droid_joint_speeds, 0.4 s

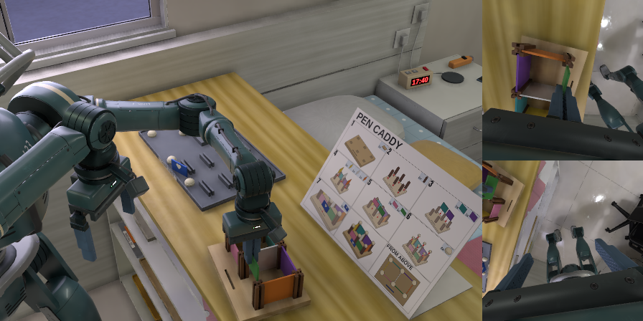R joints 125 21 -89 100 -56 96 -98, 351 -27 332, 0 0 -100, 0 -100 0, 110. L joints 84 36 -79 84 85 -96 -1, 529 185 125, 0 -1 -100, -75 -67 0, 3. Torso joints 410. Base. Camera 799 -563 980, -29 74 -60, 93 37 1

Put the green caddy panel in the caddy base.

[0.00, 0.00, 0.00, 0.00, 0.00, 0.00, 0.00, 0.00, -0.17, 0.00, -0.05, -0.01, -0.12, 0.16, -0.01, 1.00, 0.000, 0.000, 0.000, 0.000]
